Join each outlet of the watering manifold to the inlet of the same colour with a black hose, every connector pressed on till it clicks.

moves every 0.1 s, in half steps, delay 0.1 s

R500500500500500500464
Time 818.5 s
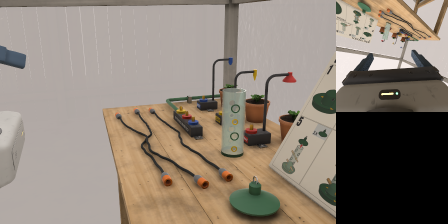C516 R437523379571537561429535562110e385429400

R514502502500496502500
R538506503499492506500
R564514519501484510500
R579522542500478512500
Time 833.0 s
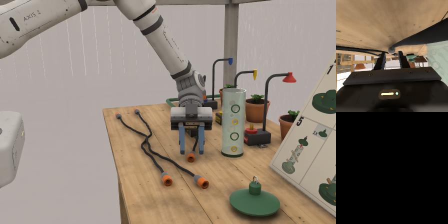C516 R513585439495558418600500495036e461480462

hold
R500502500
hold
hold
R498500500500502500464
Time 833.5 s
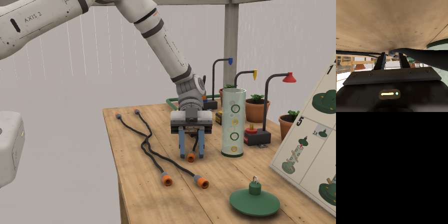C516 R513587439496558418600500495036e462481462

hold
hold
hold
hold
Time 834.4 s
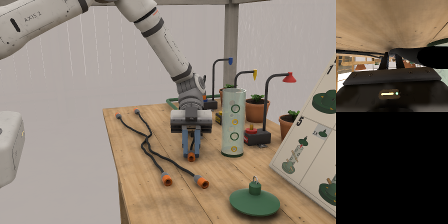C516 R512585441493561421600502493017e461479462

R481480550542514518500
R482484552550518519500
R484486554554518516500
R486486555557518510500
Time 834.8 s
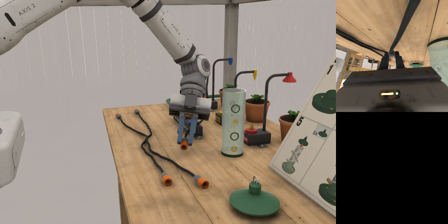C516 R508582450479577440598516487017e459473458

R488484555558520506500
R490484555559520500500
R494484554557522494500
R497480552554524490500
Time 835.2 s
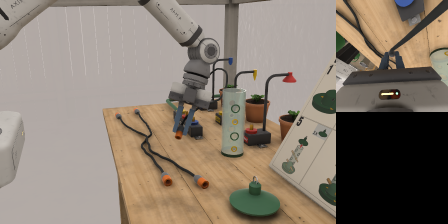C516 R505578463470594486595528483017e455463448

R501478553551526483500
R505478553548528478500
R507478551544532474500
R511476548539536469500
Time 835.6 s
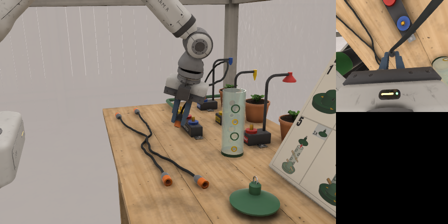C516 R506574475484595526594523474017e449454442

R516472547533540468500
R522470544525544467500
R529472536517548468500
R539476526508550473500
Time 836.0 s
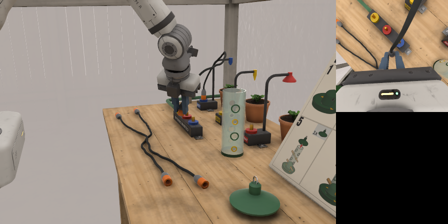C516 R509569484513588546587512453017e442448441

R542484516501548480500
R533504511498534488500
R517522510499518494500
R505520507500508498500
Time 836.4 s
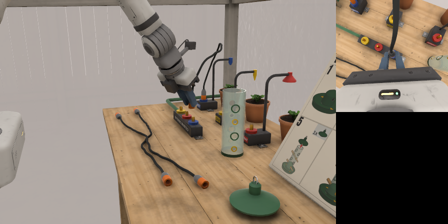C516 R517566488540583539569501427017e438446445

hold
hold
hold
hold
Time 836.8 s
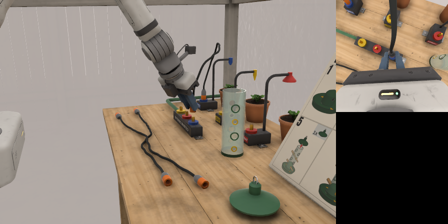C516 R517569489542582538566500425017e439447446

R502508498
R502516498
R502522498
R500520500
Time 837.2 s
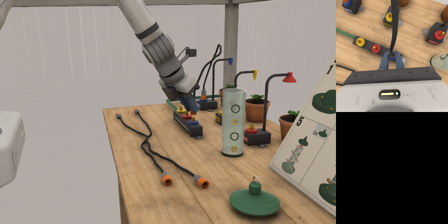C516 R518571489542583538566500425017e441449447

R500522500
R500524500
R500526500
R500532500
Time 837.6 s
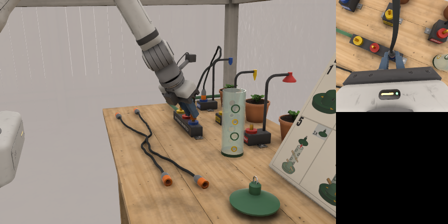C516 R518575489543582538566500425017e444451448

R500538500
R500544500
R500546500
hold
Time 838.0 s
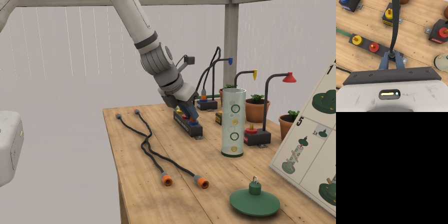C516 R518576489544580540566500425018e445452448

R500526500
R500516500
R502506500
R502498500
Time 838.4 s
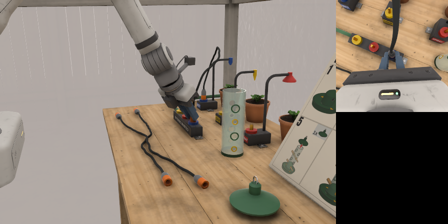C516 R518576489543581539566500425017e444452448

hold
hold
hold
R502498500498500500523
hold
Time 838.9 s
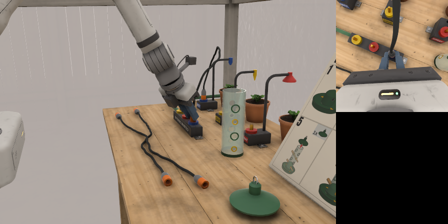C516 R518576489542582538566500425017e444452448

hold
hold
hold
hold
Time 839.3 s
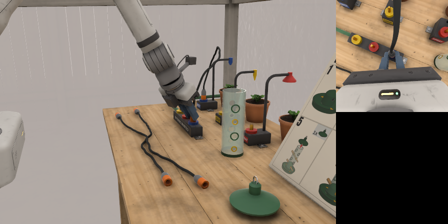C516 R518576489542583538567500425019e444452448

hold
hold
hold
hold
R489492494
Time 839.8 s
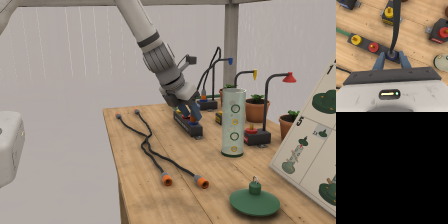C516 R518576489542583537566500425040e444452448

R472478482
R454470479507506505500
R437472487518516515500
R431482502527526524500
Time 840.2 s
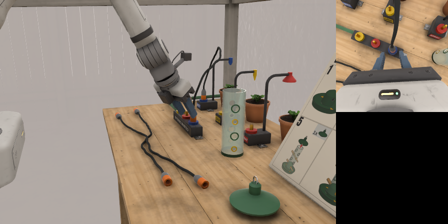C516 R512572486542582538565502424040e439447446

R435490519532530529500
R441496532534532533500
R448502541531532537500
R455502546529530538500
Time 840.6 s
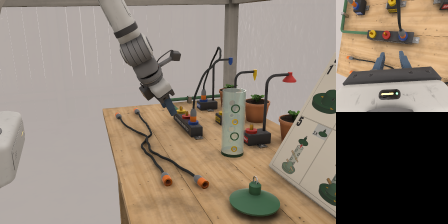C516 R498569489534581548544532416040e434443444

R459504547529530540500
R461504545526530542500
R463504545524530544500
R465504548522530546500
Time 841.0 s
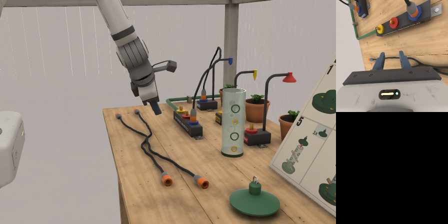C516 R489570499522578558511557419040e434444447

R467504548522528548500
R467502546520528547500
R465502546515528549500
R463502545513526550500
